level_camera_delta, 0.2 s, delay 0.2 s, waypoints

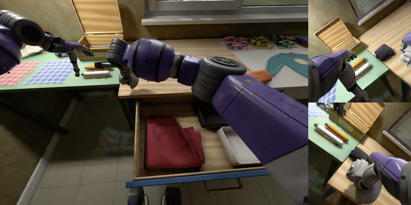R -137 363 427, 0 100 1, -10 -1 99, 26, tips 15 25 125, 21 65 125, 4 66 125, -13 60 122. L -331 289 450, 7 100 6, -7 6 -100, 96, tips 15 31 111, 21 -123 113, 4 -125 113, -12 -124 110. Base. Head 0 53. Camera 1217, 0 79 61, 100 0 0

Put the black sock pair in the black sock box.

R550480480500499500498t500502500i500499500m500500500r500500500 L530510540500497502500t500497502i500502501m500501501r500500500 B500500500 E500497
